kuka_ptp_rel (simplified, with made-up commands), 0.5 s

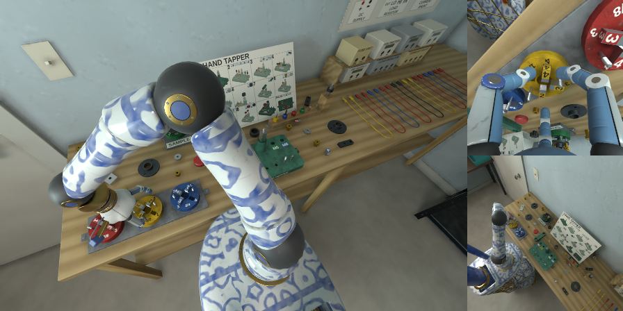R joints -21 32 46 110 -36 58 62, 309 326 63, 8 -14 -99, 92 40 1, 66, tips 0 -23 147, 22 13 146, -65 38 147. Torso joints 521. Base. Head -22 55. Camera 7 125 675, 53 -21 -82, -37 -93 0

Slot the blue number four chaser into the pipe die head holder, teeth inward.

PTP_REL {A1 1.64, A2 -3.47, A3 1.91, A4 -2.02, A5 3.71, A6 4.06, A7 -3.35}
GRIP(64.9)
SET_index({index_x -4.6, index_y -2.8, index_z 1.1})
